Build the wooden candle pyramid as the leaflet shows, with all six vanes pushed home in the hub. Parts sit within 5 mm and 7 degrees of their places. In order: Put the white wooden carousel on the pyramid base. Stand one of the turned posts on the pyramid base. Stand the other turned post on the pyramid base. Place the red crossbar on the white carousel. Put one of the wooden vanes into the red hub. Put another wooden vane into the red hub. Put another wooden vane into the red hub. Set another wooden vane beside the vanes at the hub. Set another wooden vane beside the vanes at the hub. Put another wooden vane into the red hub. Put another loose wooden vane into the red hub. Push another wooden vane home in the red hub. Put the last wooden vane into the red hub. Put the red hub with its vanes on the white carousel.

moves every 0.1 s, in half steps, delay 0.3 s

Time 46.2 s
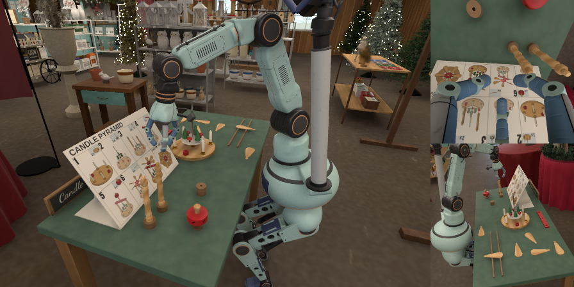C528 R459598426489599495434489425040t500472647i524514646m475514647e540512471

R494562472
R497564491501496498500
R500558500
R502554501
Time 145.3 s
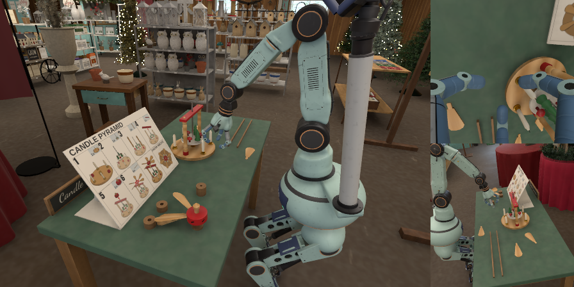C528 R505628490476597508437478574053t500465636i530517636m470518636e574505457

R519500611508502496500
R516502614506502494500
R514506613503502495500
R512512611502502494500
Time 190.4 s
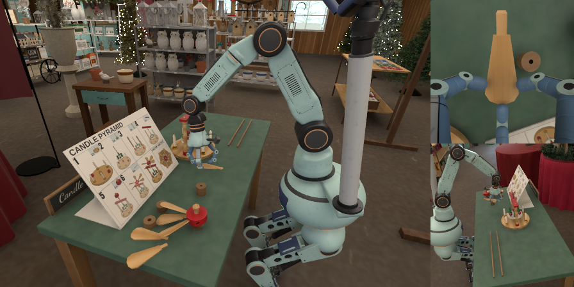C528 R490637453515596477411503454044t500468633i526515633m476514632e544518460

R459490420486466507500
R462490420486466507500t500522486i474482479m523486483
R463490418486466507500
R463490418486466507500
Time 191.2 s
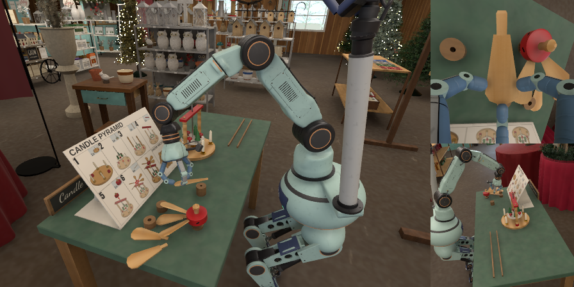C528 R473633418521592468447483417044t500468633i526515633m476514632e531527450

R471498413483468511500
R471500413483468511500
R472506412483468511500
R476510414483468511500
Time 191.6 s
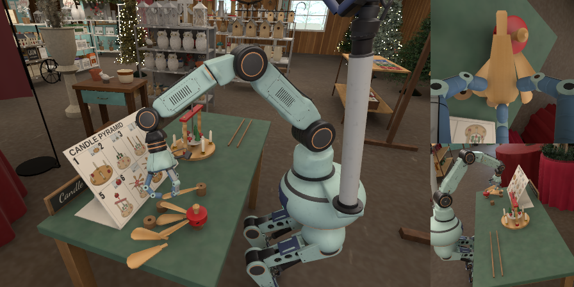C528 R466631399524590463471471409044t500468633i526515633m476514632e525534443

R481514425485472512500
R484518437486478510500
R494524462491488506500t500523485i474481478m523486484
R500530486495494504500
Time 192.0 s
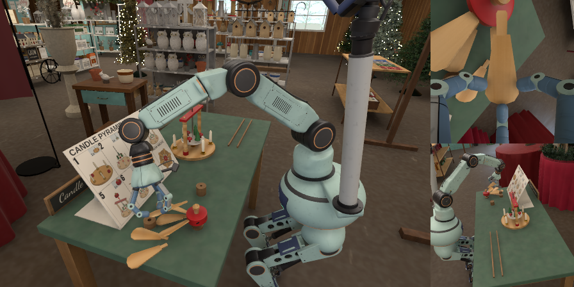C528 R460632380527587459496459409044t500468633i526515633m476514632e519545434

R507532500
R508532506
R509532508
R507528507
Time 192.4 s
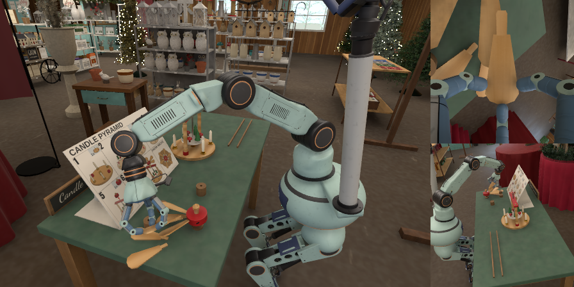C528 R459637371528586456509453412044t500468633i526515633m476514632e516552430

R504518505
Rm522487485
hold
hold
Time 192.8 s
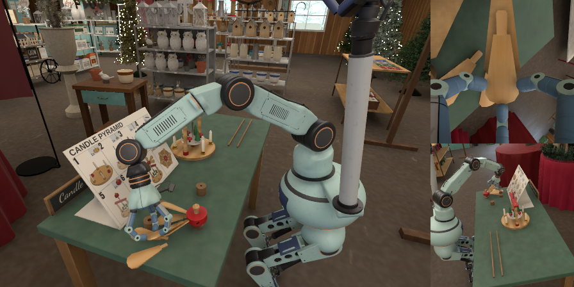C528 R460643372527586456509452413044t500468633i526515633m476514633e516552430

R507500500502498501500
R514502500
R514502500501498503500
R511500502
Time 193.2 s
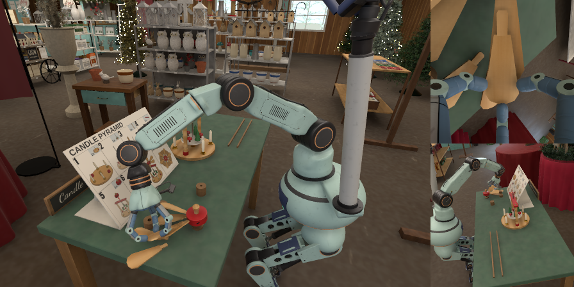C528 R461645372527586456509453412044t500469633i526516633m476514633e515553430

R509502504501500503500
R507502504
R507500504
R505496503498500503500
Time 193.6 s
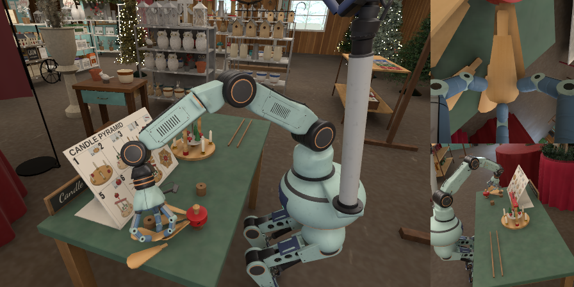C528 R463645373527586457511453412044t500469633i526516633m476514634e517550430

R505492503496500507500
R508488506493500510500
R510484507491500513500
R510484507491500513500
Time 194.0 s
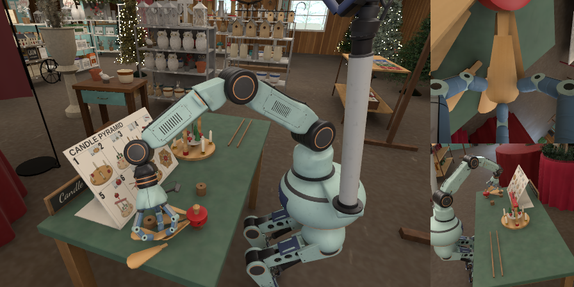C528 R465644373525587457512453413044t500469633i526516633m476514634e518548431

Ri475478478m523487483
R507498504
hold
hold
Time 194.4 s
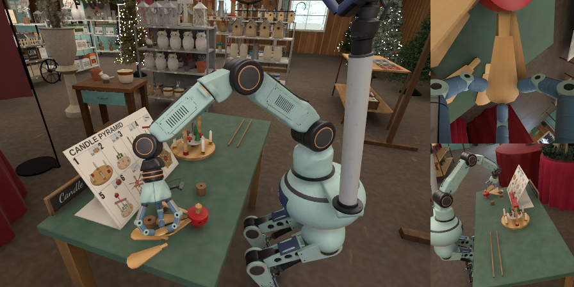C528 R465641374517586452516449415044t500469633i526517633m475514634e522541433

R502500501
R498500496
R491498492
R486498488
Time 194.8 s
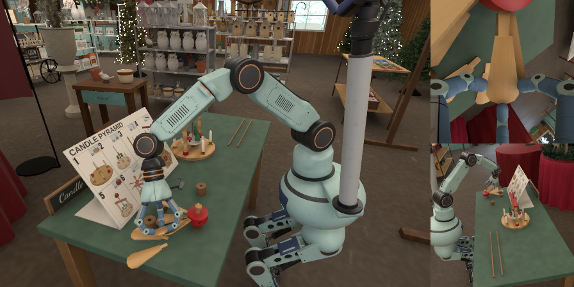C528 R465641374517586452516449415044t500469633i526517633m476514634e522541434

R489498491
hold
hold
hold
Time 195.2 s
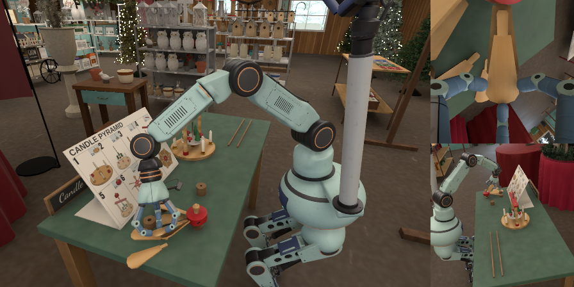C528 R464641372518586452516449415044t500469633i526516633m476514634e521542433

R501506498501498496500
R502510497499496490500
R502512497499494487500
R502512497499494487500
R502512497499496490500
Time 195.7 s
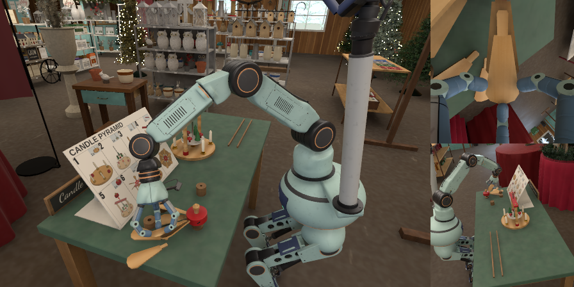C528 R464641372519586452516449415044t500469633i526516633m476514634e520544432

R502512497499496490500
R504508498500496493500t500521487m521487484
hold
hold
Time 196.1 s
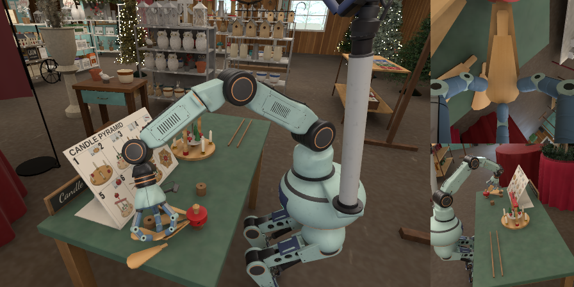C528 R464643371528583453515447416044t500469633i526516633m476514634e517550431

hold
R501504496501500503500
R503506495502500504500
R504506498i475478479m521488484
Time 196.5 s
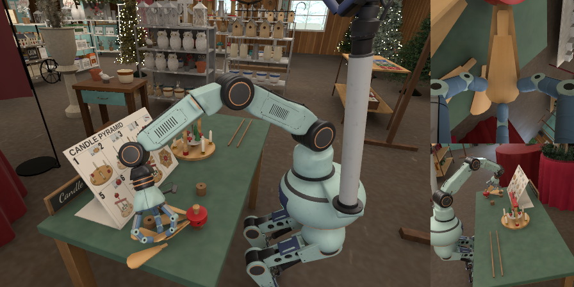C528 R465644371532583454514447416044t500469633i526516633m476514634e516552430

R505504503
R506500506499500502500
R504498505498500503500
R505492503494500508500t500522487i475477478
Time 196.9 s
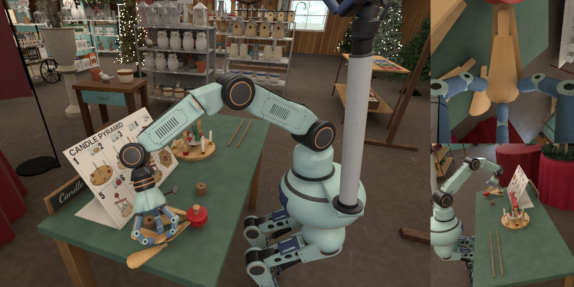C528 R465645371531584455516449416044t500469632i526516633m476514634e516552430

R508488506491500511500
R509484508489500512500
R509486508491500511500t500521487i476477479
hold
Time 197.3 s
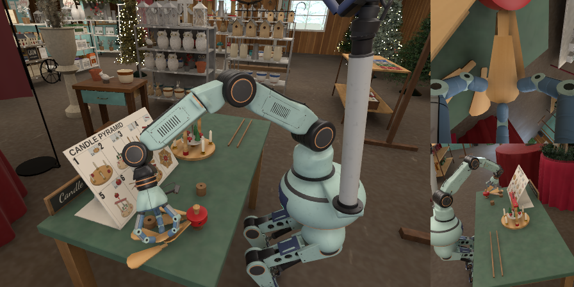C528 R466645372530584454517448416044t500469632i526516633m476514634e517549431

R507500504498502503500
R505502503
R505502503500500500500
hold
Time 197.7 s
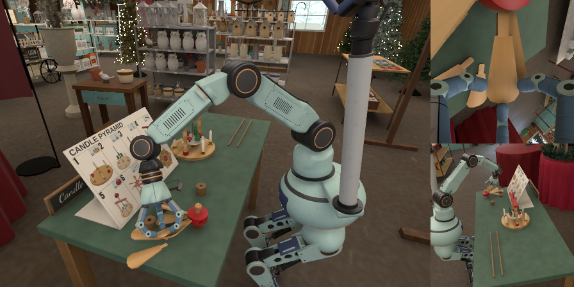C528 R467641372524583449521444420044t500469632i526516633m476515634e520544433

hold
R503500499
R496500495
R491500489i476477478m521488484
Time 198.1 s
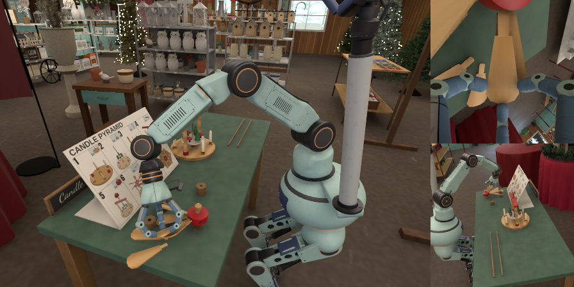C528 R467641372523583449521444420044t500469632i526517633m476515634e520543433

R487498487t500522487i475477477
R489498491
R495498497
hold
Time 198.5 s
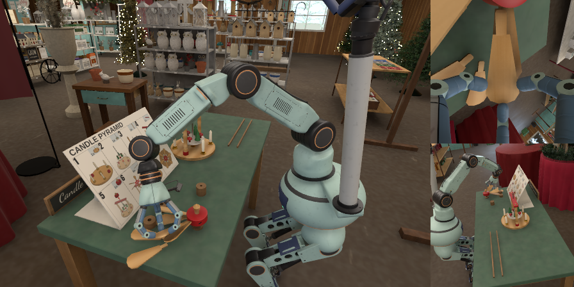C528 R466641371523583449521444420044t500469633i527515633m477515633e520544433

Rm519488486
R501500498
R503504495505496496500
R507510493509492494500
R508514491512492493500
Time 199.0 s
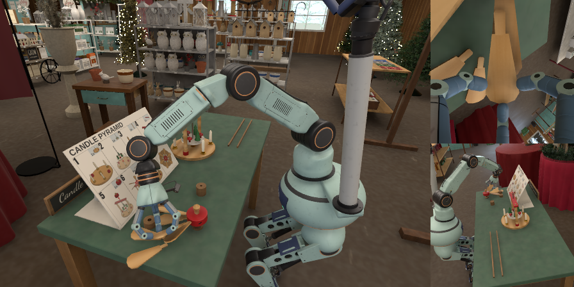C528 R465641370523583449521444420044t500468633i527515633m477514633e519545432

R508512491514492493500
R509512489513490492500
R508512491512492493500
hold
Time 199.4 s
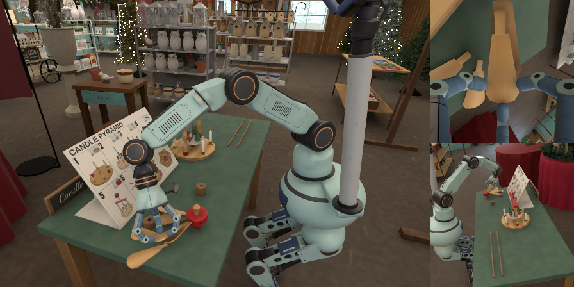C528 R466642369528584455522448418044t500468633i527515633m477514633e518548430

R502502497503498499500m518488487
hold
hold
R501502503
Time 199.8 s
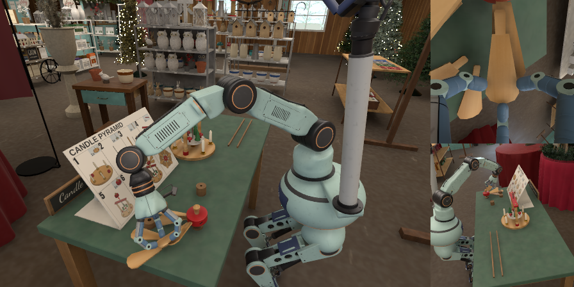C528 R468644368535586464525454415044t500468633i527515633m477514633e517553426

R502502504499502502500
R502502504
R504502505
R506500506499500502500
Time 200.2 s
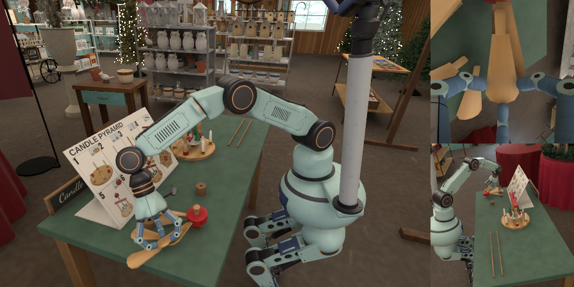C528 R468645368535587464525455415044t500468633i527515633m477514633e517553425

R506498506498500503500
R506492506492500504500
R504488508488500507500
R506486509487500508500
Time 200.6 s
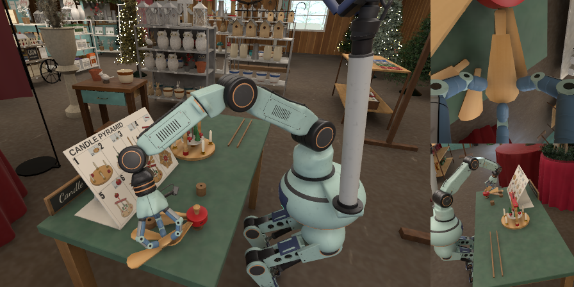C528 R469645369534587464525455415044t500468633i527515633m477514633e517552426

R508486510490500508500
R506492509494500506500
Rt500523485i474477476m518489487
R506500506
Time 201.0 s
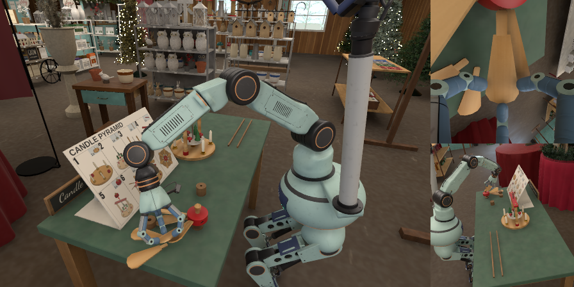C528 R469642370530586458527450418044t500469633i527515633m476514634e519547429

Ri475477477
hold
R504500505t500522486
R500500500
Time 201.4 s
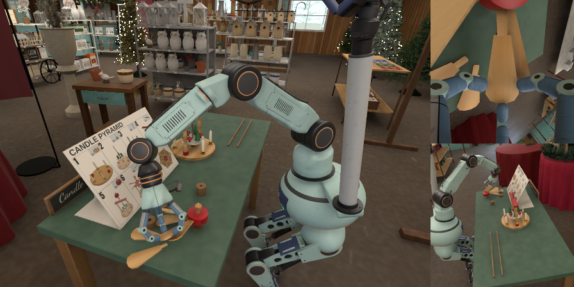C528 R469641370528585455529448419044t500469633i526516633m476514634e520545430

R496498495499500497500
R491496489
R487496487
hold
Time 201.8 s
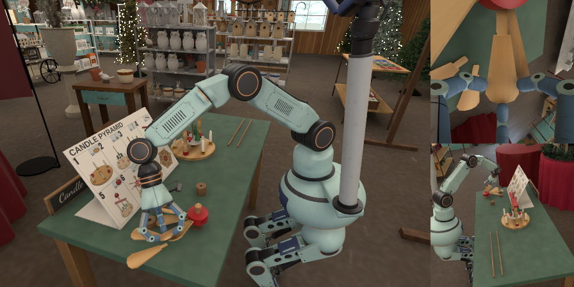C528 R469641370528585456529448419044t500469633i526516633m476514633e520545430

R498500496
hold
hold
R504504498503496499500
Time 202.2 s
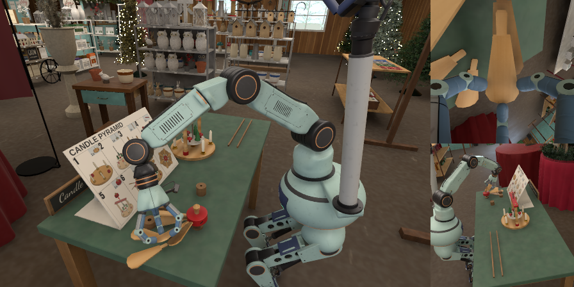C528 R468640368529585455528448420044t500469633i527515633m476514633e519547429

R508506496504492498500
R509508494505490496500m517489488
R510510492505490496500
R510510492505490496500
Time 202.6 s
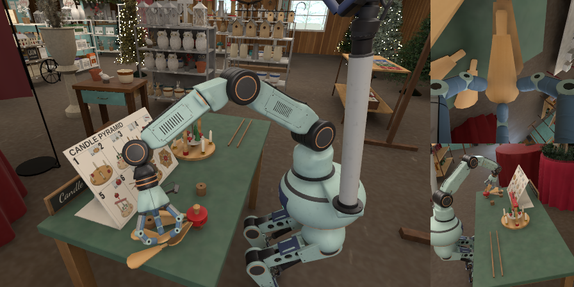C528 R468641367530585457530449419044t500469633i527515633m476514633e519548428

R510510492505488496500
R509508494505488496500
R509508494505490496500
hold
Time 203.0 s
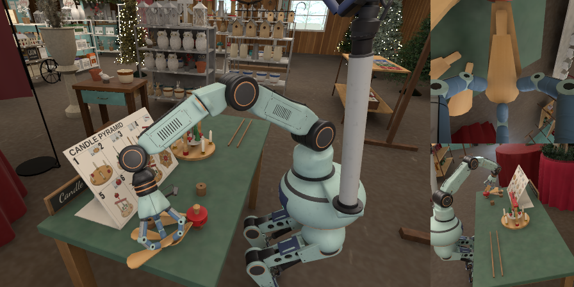C528 R470643366536586463535451420044t500469633i527515633m476514633e518551426

hold
hold
R501478498
R501456498500498500500
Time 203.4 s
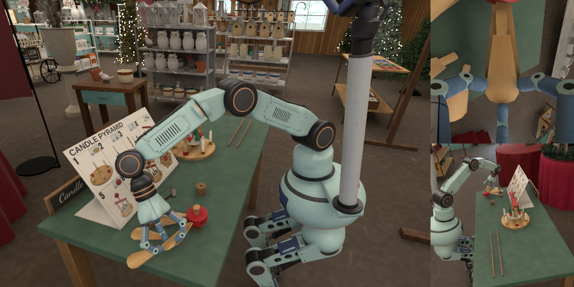C528 R472644365540586467538452421044t500469633i527515633m476514633e517555423

R507446497501492503500
R517448497501484503500
R528462494502474504500
R538480494502466504500
